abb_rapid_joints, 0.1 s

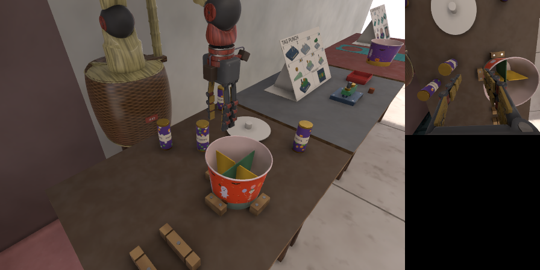R joints -4 2 55 71 0 51 93, 607 38 181, 1 0 -100, 100 1 1, 59. Torso joints 243. Camera 1015 -343 528, -64 49 -59, 62 78 -2
MoveAbsJ [-3.7,2.4,55.0,70.6,-0.1,51.4,93.1], vmax, fine, tool0;
g_MoveTo 58.9;
Set_torso [242.8];

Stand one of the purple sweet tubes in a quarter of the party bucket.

MoveAbsJ [-4.6,-4.7,57.8,78.3,0.0,48.7,95.1], vmax, fine, tool0;
g_MoveTo 63.6;
